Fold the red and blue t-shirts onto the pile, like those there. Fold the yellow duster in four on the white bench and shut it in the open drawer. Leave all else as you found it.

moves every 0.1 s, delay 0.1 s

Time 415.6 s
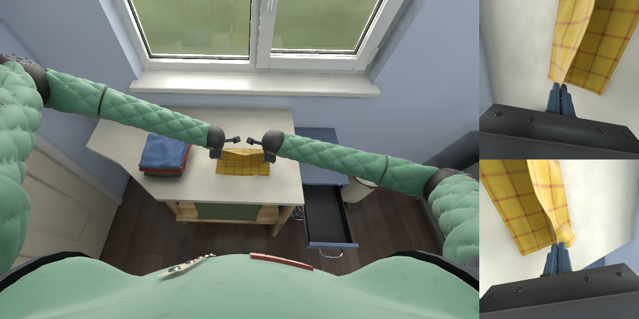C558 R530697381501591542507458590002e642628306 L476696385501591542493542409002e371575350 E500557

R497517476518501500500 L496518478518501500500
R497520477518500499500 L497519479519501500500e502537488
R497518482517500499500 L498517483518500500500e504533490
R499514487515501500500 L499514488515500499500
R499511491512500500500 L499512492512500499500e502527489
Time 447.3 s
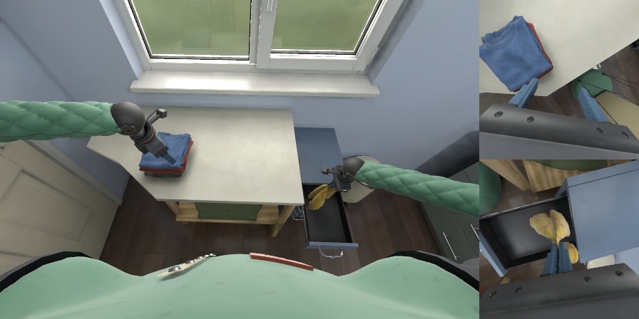C558 R610728358500599514504486599003e678603269 L434654354517598513568498427079e317557296 E500557

hold
hold
hold
hold
hold
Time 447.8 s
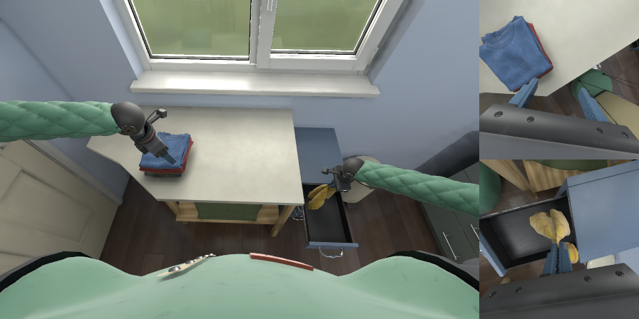C558 R610728358500599514504486599003e678603269 L434654354517598513568498427079e317557296 E500557

hold
hold
hold
R500486500 L502499501501502499500
R500473500 L504499504501503497496
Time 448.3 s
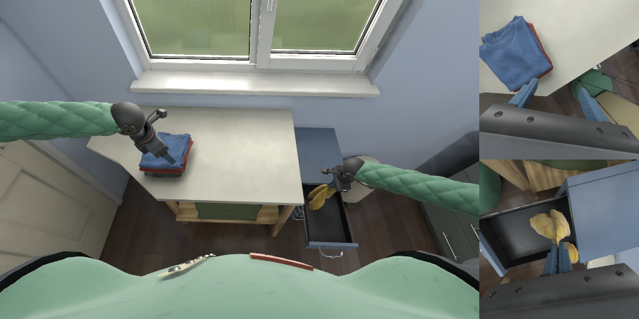C558 R610728358500599514504486599003e678603269 L434654354517598513568498427079e317557296 E500557

R499460500 L506498507501505494500
R499453500500499500500 L508499508501506493495
R500450501 L509499508501506492500
R499453501 L510499509501506492497
R499453502 L510498509501507492500
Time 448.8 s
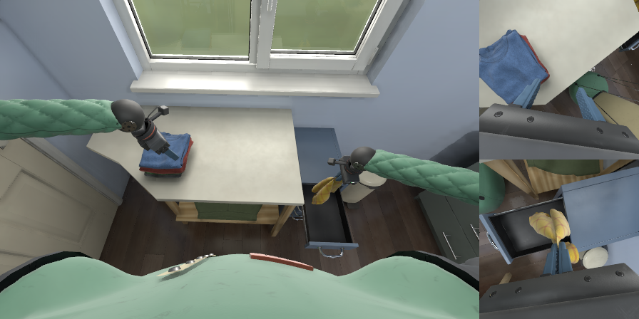C558 R610707358500599514503486599003e684592267 L438654358528595512560492421070e317558296 E500557

R499455502 L510499509501507492496
R499457503 L510499509501506492500
R500458503 L511499509501506492497
R499461503 L511499509501506492500
R498462503 L511499509502507492500
